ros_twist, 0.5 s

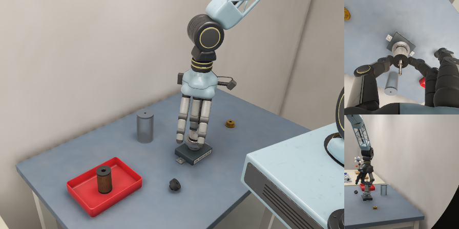R 469 153 932, 0 0 -100, -75 66 0, 32, tips 0 -31 175, 30 99 175, 0 24 176, -30 99 175. Camera -181 629 1453, 73 -43 -53, -48 -87 5

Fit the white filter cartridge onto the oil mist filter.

twist: {linear: {x: 0.001, y: 0.000, z: 0.008}, angular: {x: -0.01, y: -0.01, z: 0.04}}
gripper: {position: 0.033}
thumb: {thumb_x: 0.000, thumb_y: -0.042, thumb_z: 0.012}
index: {index_x: 0.000, index_y: 0.000, index_z: 0.000}
middle: {middle_x: 0.000, middle_y: 0.055, middle_z: 0.022}
ring: {ring_x: 0.000, ring_y: 0.000, ring_z: 0.000}
